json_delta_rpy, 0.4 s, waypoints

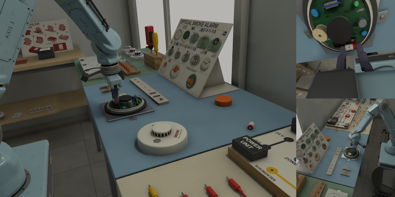R 439 219 60, 0 0 -100, 0 -100 0, 25. Base. Camera 301 -621 384, 28 88 -38, 94 -34 -9

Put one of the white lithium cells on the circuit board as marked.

{"arm": {"position": {"x": 0.0, "y": 0.0, "z": -5.1}, "rotation": {"roll": 0.0, "pitch": -0.1, "yaw": 0.2}, "grip": 0.26}, "base": {"forward": 0.0, "left": 0.1, "turn_left": 0.0}}
